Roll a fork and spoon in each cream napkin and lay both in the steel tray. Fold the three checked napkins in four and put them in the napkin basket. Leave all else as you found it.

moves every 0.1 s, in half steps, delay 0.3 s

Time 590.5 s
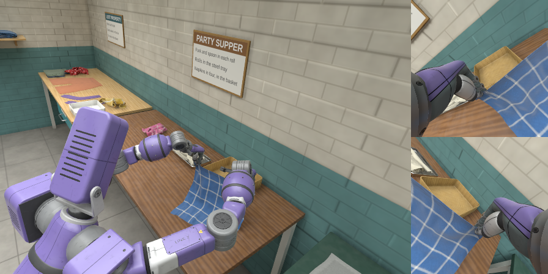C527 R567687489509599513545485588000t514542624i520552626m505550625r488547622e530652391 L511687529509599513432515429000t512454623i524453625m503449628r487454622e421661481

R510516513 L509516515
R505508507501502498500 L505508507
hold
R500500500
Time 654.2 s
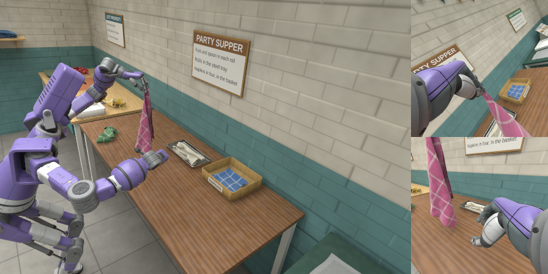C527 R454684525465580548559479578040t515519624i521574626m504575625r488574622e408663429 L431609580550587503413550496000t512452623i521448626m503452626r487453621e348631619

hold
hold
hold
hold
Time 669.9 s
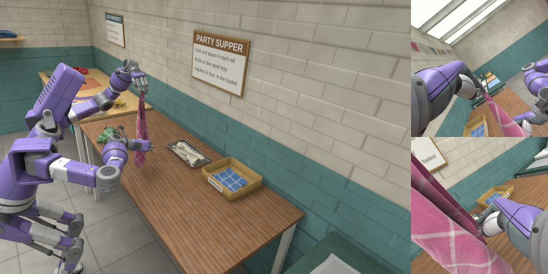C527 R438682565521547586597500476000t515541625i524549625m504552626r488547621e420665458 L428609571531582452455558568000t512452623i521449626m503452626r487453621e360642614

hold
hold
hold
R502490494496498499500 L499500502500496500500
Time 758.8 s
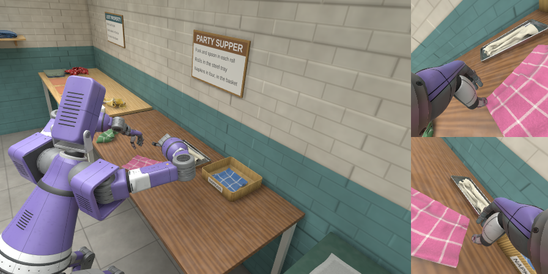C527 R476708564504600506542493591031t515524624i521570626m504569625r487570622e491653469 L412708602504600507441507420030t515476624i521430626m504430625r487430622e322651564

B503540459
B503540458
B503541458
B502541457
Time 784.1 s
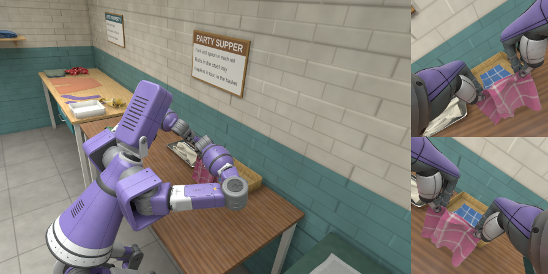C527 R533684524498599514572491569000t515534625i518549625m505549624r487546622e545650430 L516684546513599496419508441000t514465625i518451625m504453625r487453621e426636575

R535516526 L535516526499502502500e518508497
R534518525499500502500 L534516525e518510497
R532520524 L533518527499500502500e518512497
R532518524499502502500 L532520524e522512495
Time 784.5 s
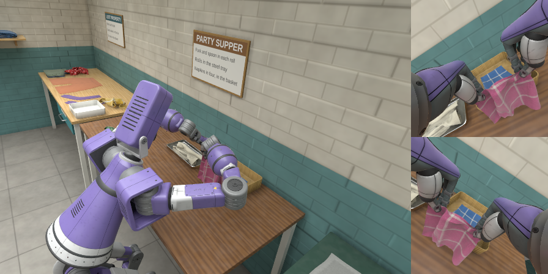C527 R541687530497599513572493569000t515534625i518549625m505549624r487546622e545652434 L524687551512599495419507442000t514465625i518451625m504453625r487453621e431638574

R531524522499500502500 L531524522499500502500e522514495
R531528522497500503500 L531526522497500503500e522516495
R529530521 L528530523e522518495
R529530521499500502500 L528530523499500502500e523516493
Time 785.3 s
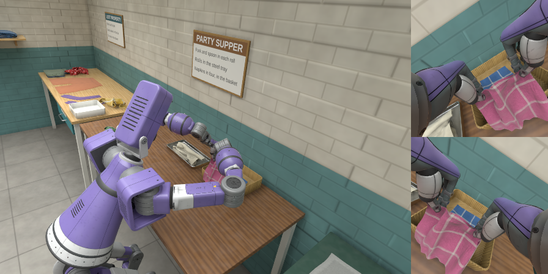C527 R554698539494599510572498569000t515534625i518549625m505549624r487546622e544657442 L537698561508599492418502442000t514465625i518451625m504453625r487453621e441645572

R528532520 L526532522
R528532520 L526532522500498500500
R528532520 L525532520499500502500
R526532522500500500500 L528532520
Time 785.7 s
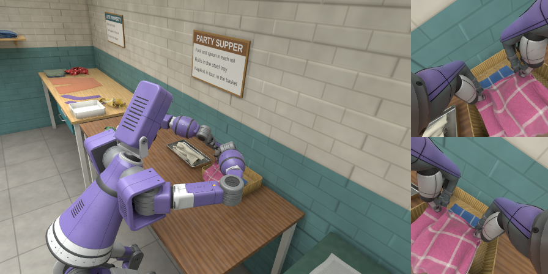C527 R560704544492599509572500569000t515534625i518549625m505549624r487546622e543660447 L543704565507599491418500442000t514465625i518451625m504453625r487453621e446649570

R525532520 L526532522
R528532520 L526532522
R528532520500500500500 L526530522500498500500
R528530520 L528532520
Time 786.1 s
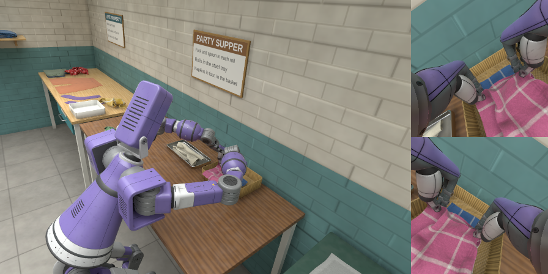C527 R565711548492599508572500569000t515534625i518549625m505549624r487546622e541663453 L548711569506599490418499442000t514465625i518451625m504453625r487453621e451655567

R526530522 L526530522e529522477
R526532522 L526532522e527518473
R525526520 L525526520
R522522518 L523522519
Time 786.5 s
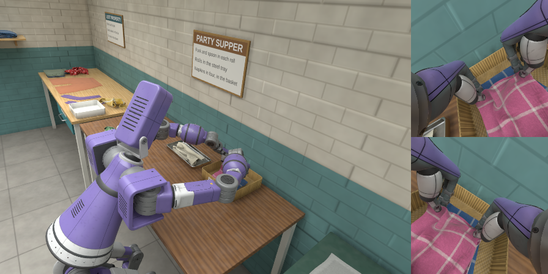C527 R571718552491599508572501569000t515534625i518549625m505549624r487546622e538667459 L554718574506599490419499442000t514465625i518451625m504453625r487453621e457660563

R517516514 L519516515
R514510509 L512510510
R506506505 L506504505
R503502503
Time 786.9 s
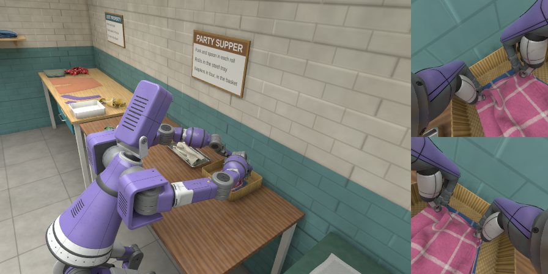C527 R576723556491599508572501569000t515534625i518549625m505549624r487546622e534669466 L559723578506599490419499442000t514465625i518451625m504453625r487453621e463664557

hold
hold
Rm500496498r500501500 L502500501
R502500501t501516494i502493497m500501499r500506500 L502502501t503484494i503507497m501498499r500495501
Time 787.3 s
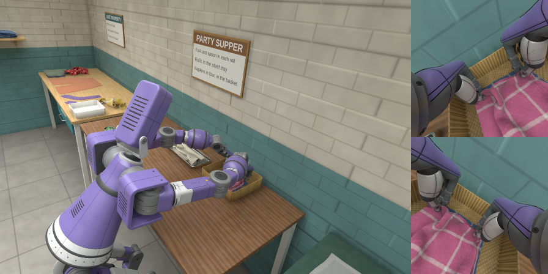C527 R577724557492599508572500569000t515534625i518549625m505549624r487546622e533670468 L560724579506599490419499442000t514465625i518451625m504453625r487453621e464665556

R503500503502500501500t500503498i503506500m499511501r499513501 L502502501t502498498i503494500m500488500r499486501
Rt500493500i502512500m500515501r500521502 L502502501t501508499i502483501m500487500r500483500
R503500503t499489501i501517501m500514501r500515500 L503500503t500511501i500483500m500484501r501489500
Ri501514500m500509500r501508499 L503500503498500499500i500487500r501492500
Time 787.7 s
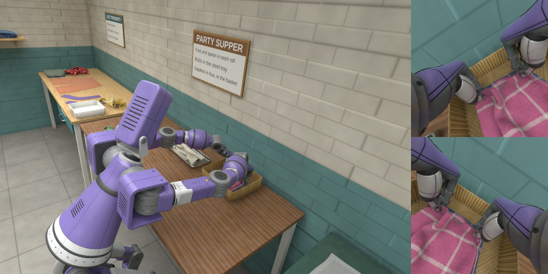C527 R578724558491599509573500569001t516536624i520551625m504553624r487553622e533670469 L560724579506599490419499441000t515463624i521449625m504448624r487447622e465665555

R503500503t500496500i500507500 L503500503500500497500i500496500
R503500503501500498500i500501500 L503500503t500501500
R503498505 L505498504503500497500
R505498504503500497500 L505496504
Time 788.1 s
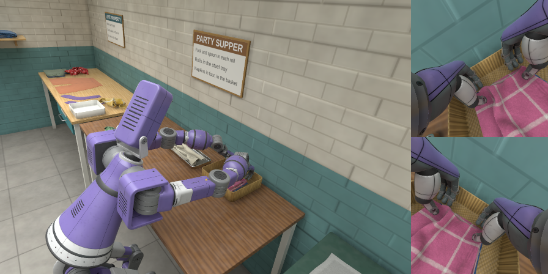C527 R578724558491599509573500569027t515526624i521568625m504567625r487568622e532670469 L561724580507599490419499442026t515474625i521432625m504433625r488433622e465666555

R503496505 L505496504503500497500
R506498502503500497500 L505496504
R503498503 L503498503
hold
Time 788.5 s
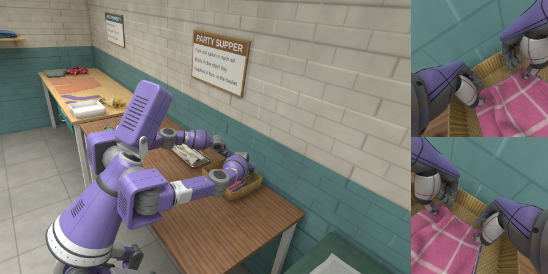C527 R579724559493599510573498569026t515526624i521567626m504568625r487568622e532670470 L562724580509599491419502442026t515474624i521433626m504432625r488432622e465666554

hold
R502486501501502498500 L502488501503502497500
R505472504501504496500 L503472503505504497500
R502456501502502494500 L502456504507504495500
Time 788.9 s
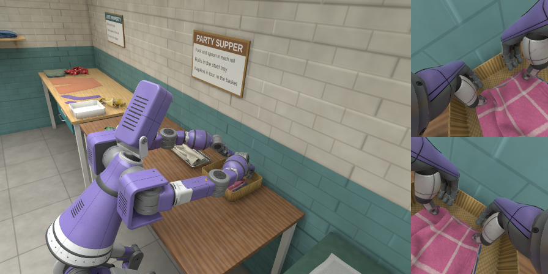C527 R579724559494599511572497569026t515526624i521567626m504568625r487568622e532670470 L562724581509599491419502442026t515474624i521433626m504432625r488432622e466666554

R497446497502500494500 L497446500507504495500
R491436485501500493500e525462463 L485436493505504497500
R482434478501498493500e528458450 L472434487506504499500
R475440467499496494500 L461440484506504499500
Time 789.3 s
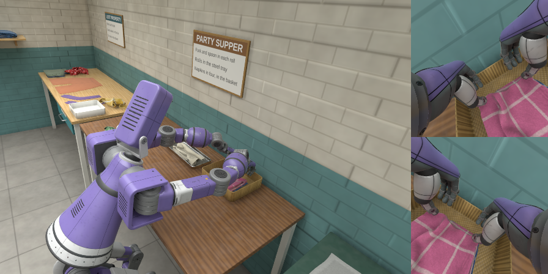C527 R580715559497599513573493568026t515526624i521567626m504568625r487568622e534666467 L563715581512599495417508444026t515474624i521433626m504432625r488432622e463661557

R474454463498496496500 L458454481506504499500e454456535
R472468459 L454468480
R470478458498498499500 L452478479502500501500
R470482458498498499500 L452482479500500503500
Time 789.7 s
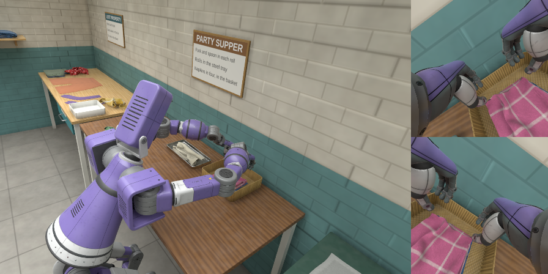C527 R576703553502599513572490569026t515526624i521567626m504568625r487568622e539659457 L556703578513599500416511447026t515474624i521433626m504432625r488432622e453652565

R468484453 L448484478
R464486450498500499500e512484450 L444486477502502501500
R463488447496500499500 L439488476503502503500
R462490443 L435490475
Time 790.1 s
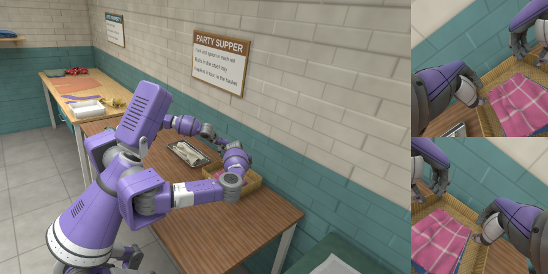C527 R569699544503599512571489570026t515526624i521567626m504568625r487568622e543657446 L545699574512599501416511447026t515474624i521433626m504432625r488432622e444647571

R461492440497500500500 L432492476500500503500e448482517
R458492435498498499500 L428492472500500503500
R456494433498498499500 L426494470
R458496437e499488445 L431494474502500501500
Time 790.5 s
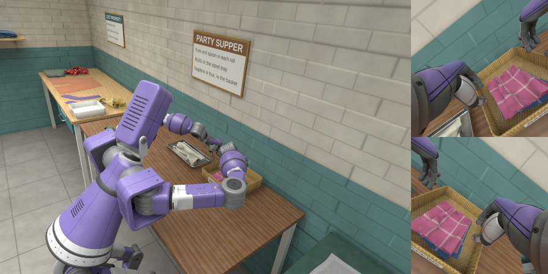C527 R561697532505599510571490570026t515526624i521567626m504568625r487568622e545655434 L532697569512599502415511448026t515474624i521433626m504432625r488432622e432644575

R463498444497500500500e498490449 L437498477
R471498456 L450500482500502503500
R480500468497500500500 L465502487
R490500484 L482500493500500503500
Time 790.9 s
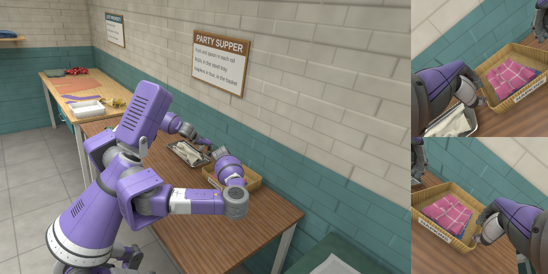C527 R552695519506599510570489570026t515526624i521567626m504568625r487568622e545654422 L517695563512599504415512448026t515474624i521433626m504432625r488432622e421642578

L494500498
hold
L502500501500500500500
hold
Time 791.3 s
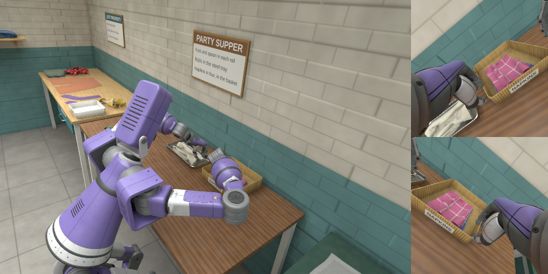C527 R550696515506599509570490570026t515526624i521567626m504568625r487568622e545654418 L512696562510599504415510448026t515474624i521433626m504432625r488432622e417642579

L500500500
B500501500
B499503500
B498504500
B498506501
B498508501
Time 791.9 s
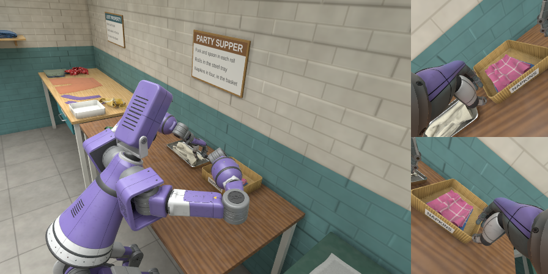C527 R550696515506599509570490571026t515526624i521567626m504568625r487568622e544654419 L512696562510599504415510448026t515474624i521433626m504432625r488432622e417642579

B497510501
B496512501
B495513501
B495515501
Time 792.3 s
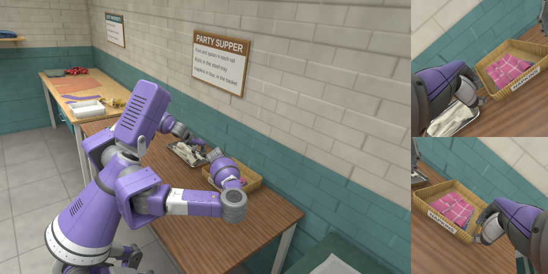C527 R547696517506599509570490571026t515526624i521567626m504568625r487568622e541654421 L510696564510599504415510448026t515474624i521433626m504432625r488432622e414642581

B495517502
B494518502
B493520502
R498500499 B493521502
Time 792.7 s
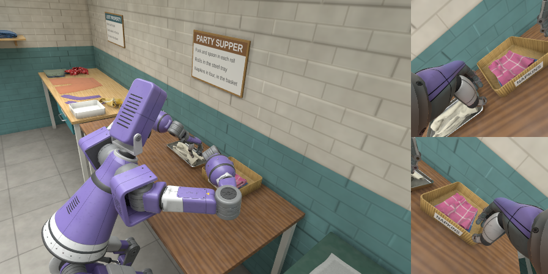C527 R542696520506599509570490571026t515526624i521567626m504568625r487568622e536654425 L504696567510599504415510448026t515474624i521433626m504432625r488432622e408642584

B493523502
B492525502
B491526503
B491528503
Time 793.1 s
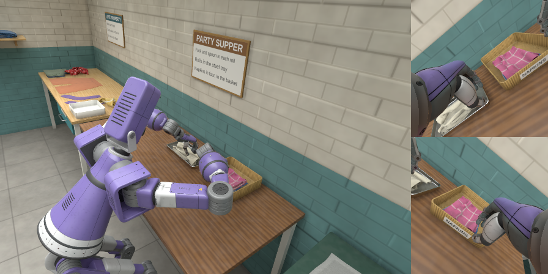C527 R534696526506599509569490571026t515526624i521567626m504568625r487568622e529654431 L496696573510599504416511447026t515474624i521433626m504432625r488432622e400642589

B491529503
B490530502
B490530503
B489532503
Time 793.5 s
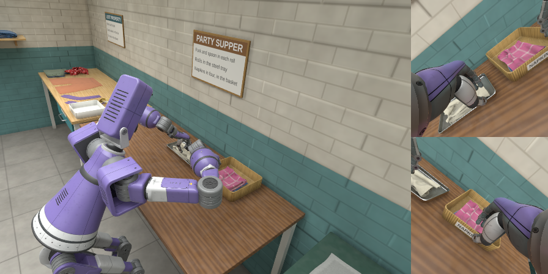C527 R523696533505599509569490572026t515526624i521567626m504568625r487568622e519654438 L485696580510599504416511447026t515474624i521433626m504432625r488432622e388642596

B489533503
B489535503
B488536504
B488537504
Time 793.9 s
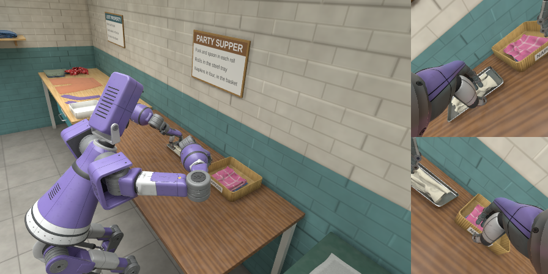C527 R511696542505599509568490572026t515526624i521567626m504568625r487568622e507654447 L472696588510599504417510446026t515474624i521433626m504432625r488432622e375642603

B487538504
B487538503
B487540503
B487540504
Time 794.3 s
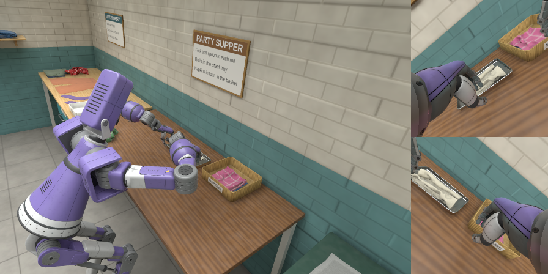C527 R496696552505599509567490573026t515526624i521567626m504568625r487568622e493654457 L457696597510599504417511445026t515474624i521433626m504432625r488432622e360642611

B487541504
B487541504
B486542504
B486542504
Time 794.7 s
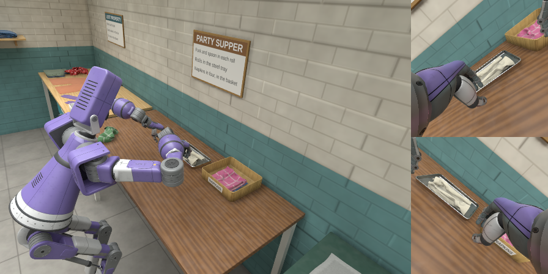C527 R481696562505599509567490574026t515526624i521567626m504568625r487568622e479654467 L441696607510599504418510444026t515474624i521433626m504432625r488432622e344642620

B486542504
B486543504
B486543504
B486543504
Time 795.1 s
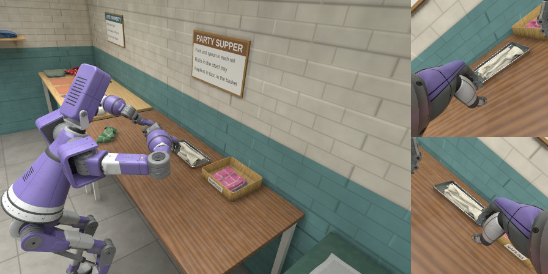C527 R464696573505599509566490575026t515526624i521567626m504568625r487568622e463654478 L424696617510599505418511443026t515474624i521433626m504432625r488432622e326642629

B486542504
B486542504
B486541504
B486541504
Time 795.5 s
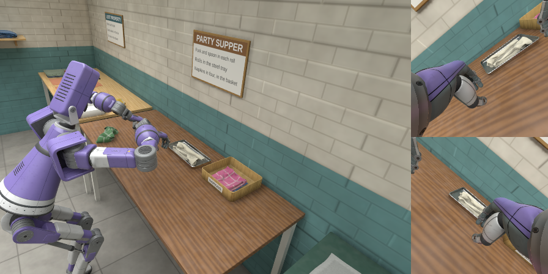C527 R447696584505599509565490575026t515526624i521567626m504568625r487568622e447654489 L406696628510599505419510442026t515474624i521433626m504432625r488432622e308642639

B486542504
B486542504
B487541504
B487540504
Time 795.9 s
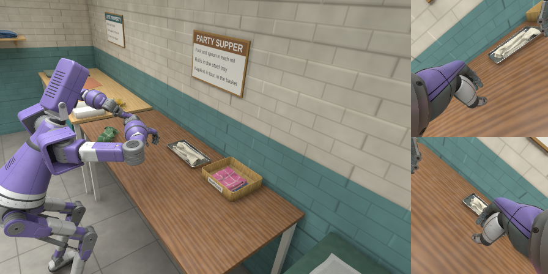C527 R430696594505599509564490576026t515526624i521567626m504568625r487568622e431654499 L389696638509599505420510441026t515474624i521433626m504432625r488432622e290642647

B487539504
B487539504
B487539504
B487538503
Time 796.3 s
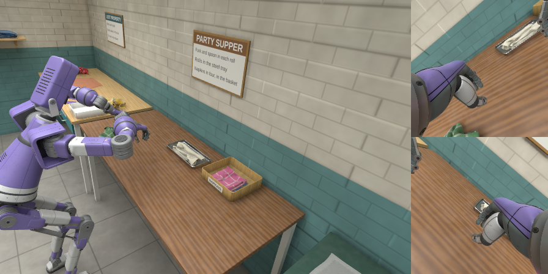C527 R413696604505599509563490577026t515526624i521567626m504568625r487568622e415654509 L371696647509599505420510440026t515474624i521433626m504432625r488432622e273642656

B488536503
B489535503
B489535504
B489534503
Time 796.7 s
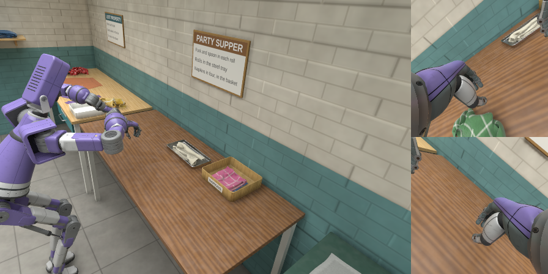C527 R397696613505599509562490578026t515526624i521567626m504568625r487568622e400654518 L355696656509599505421511440026t515474624i521433626m504432625r488432622e257642663

B489532503
B490530503
B490530503
B491529503
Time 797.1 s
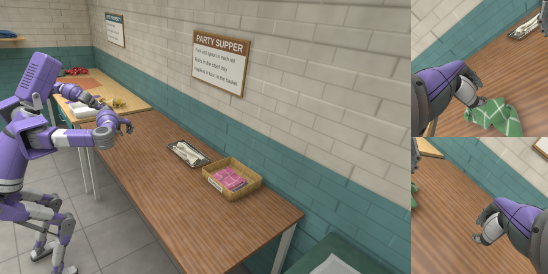C527 R383696621505599509562490578026t515526624i521567626m504568625r487568622e387654526 L340696664509599505422511439026t515474624i521433626m504432625r488432622e242642670

B491527503
B491526503
B492525502
B493523502
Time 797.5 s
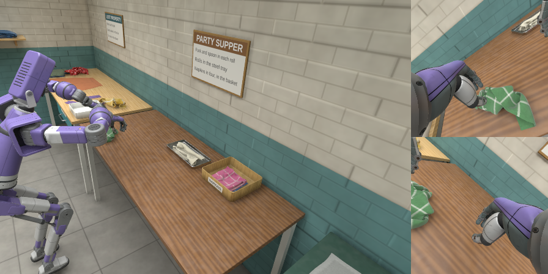C527 R370696628505599509561490579026t515526624i521567626m504568625r487568622e376654533 L328696670509599505422511438026t515474624i521433626m504432625r488432622e230642675

B493521502
B493519502
B494518501
B495516501
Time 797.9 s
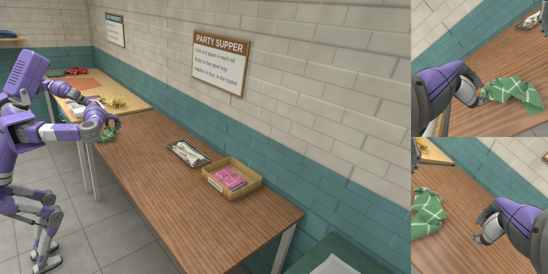C527 R360696634505599509560490579026t515526624i521567626m504568625r487568622e367654538 L317696675509599505423511438026t515474624i521433626m504432625r488432622e220642680

B495515501
B496513502
B497511501
B497509501
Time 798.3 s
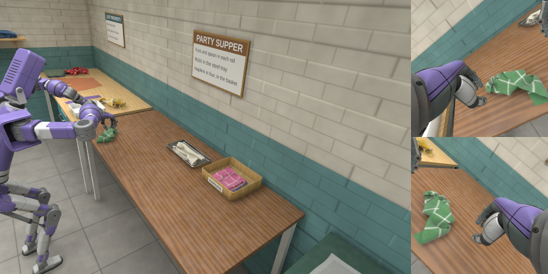C527 R353696637504599509560490579026t515526624i521567626m504568625r487568622e360654541 L310696679509599505423511437026t515474624i521433626m504432625r488432622e213642683

B497507501
B498506501
B499504500
hold
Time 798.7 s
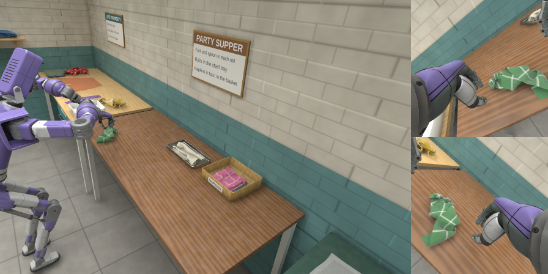C527 R349696640504599509560490580026t515526624i521567626m504568625r487568622e357654544 L305696681509599505423510437026t515474624i521433626m504432625r488432622e209642685

hold
hold
hold
hold
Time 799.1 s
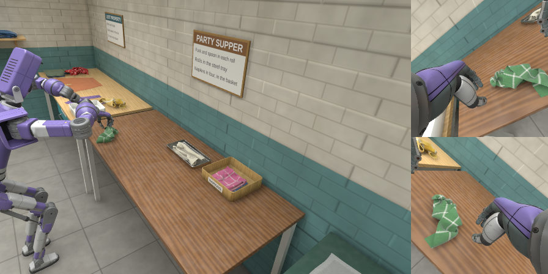C527 R347696640504599509560490580026t515526624i521567626m504568625r487568622e356654544 L304696682509599505423510437026t515474624i521433626m504432625r488432622e208642685

R501500498 L502504491t500502500i500498500m500499500r500498500
R503498497502498501500 L504508480500502500500
R503498497503496503500 L504512470500504500500t500501500m500499500
R504498495505496504500 L505516463500506503500
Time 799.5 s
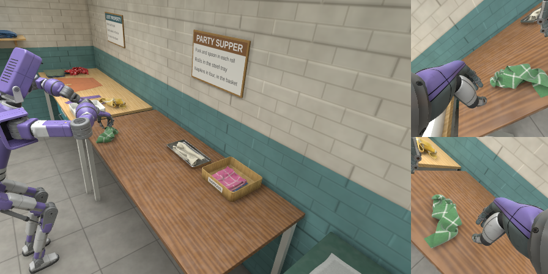C527 R348696640504599509560490580026t515526624i521567626m504568625r487568622e356654544 L304696681509599505423510437027t515474624i521432626m504432625r488432622e208643685

R505498494505496504500 L505520455500506503500
R506498492505496504500 L507522454500506503500
R508496491505496504500 L507526454
R508496491505496504500 L508526455500506500500
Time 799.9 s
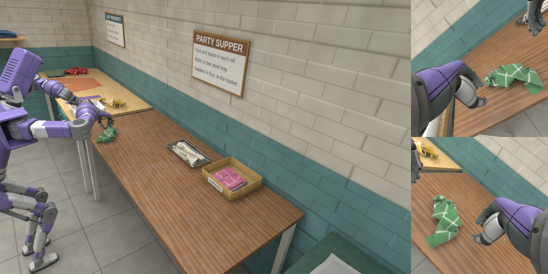C527 R348695639502599512558489581026t515526624i521567626m504568625r487568622e356655541 L305699674508600505421510440029t515475624i521431626m504431625r488430622e211643685

R506496492505494504500 L510528456499506502500e531502497
R509498492505494507500 L509528458500506503500
R510498490505492509500 L509530458499506504500
R510498490505490509500 L509532458497508503500
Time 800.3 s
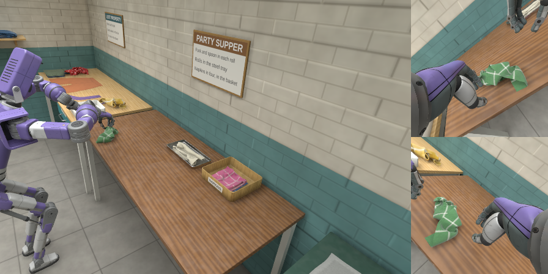C527 R349694638499599515555488582026t515526624i521567626m504568625r487568622e356656537 L307705664508600505418509443029t515475624i521431626m504431625r488430622e217645685

R512498492506490508500 L509534458497508503500
R512498492506490508500 L509536458497506503500
R513498490505490509500 L510536462497506503500
R516498490507490511500 L511538465496506505500
